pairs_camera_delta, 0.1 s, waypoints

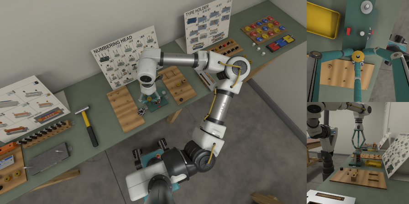R -25 -19 799, 1 36 93, 15 92 -36, 24, tips 0 -18 199, 15 9 199, -17 8 199. Camera 868, 0 -36 -93

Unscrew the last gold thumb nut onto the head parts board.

position x=+0 y=+1 z=-1 rotation rx=-0.1 ry=-8.8 rz=-23.1 grip=-15 thumb thumb_x=+0 thumb_y=+10 thumb_z=-3 index index_x=-13 index_y=-8 index_z=-5 middle middle_x=+14 middle_y=-4 middle_z=-4
